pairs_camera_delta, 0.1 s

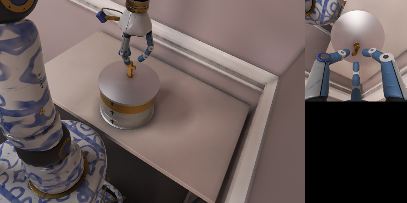R -63 -138 643, -15 68 72, 47 -59 66, 34, tips 0 -25 146, 21 12 146, -21 12 146. Base. Camera 664, 14 -63 -77

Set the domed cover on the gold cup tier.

position x=+4 y=-19 z=-23 rotation rx=-0.1 ry=-0.1 rz=+0.0 grip=+20 thumb thumb_x=+0 thumb_y=-11 thumb_z=+0 index index_x=+10 index_y=+6 index_z=+0 middle middle_x=-10 middle_y=+6 middle_z=+0 | base forward=+0 left=+0 turn_left=+0.0
